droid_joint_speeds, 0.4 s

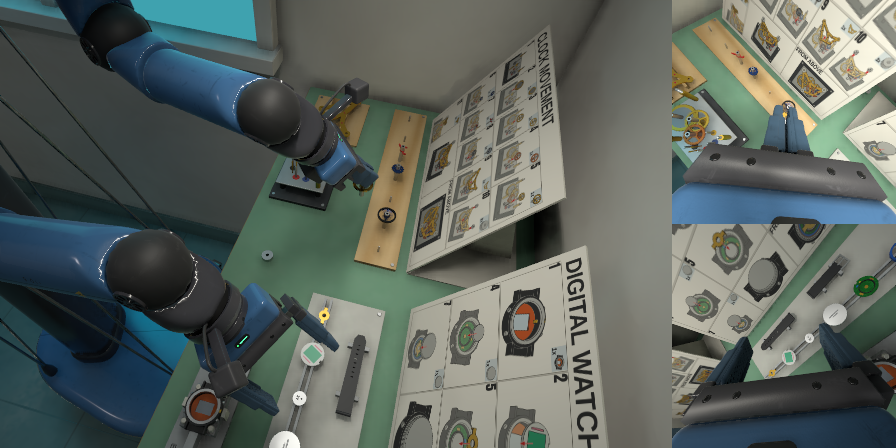R joints 20 -13 119 0 -66 -142, 469 -355 986, 60 -22 -77, -71 -59 -39, 94. L joints -42 22 82 -36 -83 -119, 579 -59 1014, 62 23 -75, 35 -93 0, 7. Torso joints 802. Base. Camera 478 -520 1520, 8 58 -81, 100 -6 5

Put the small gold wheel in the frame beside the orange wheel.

[0.00, 0.00, 0.00, 0.00, 0.00, 0.00, 0.00, 0.14, -0.58, 0.82, 0.06, -0.12, -0.25, 1.00, 0.000, 0.000, 0.000, 0.000]
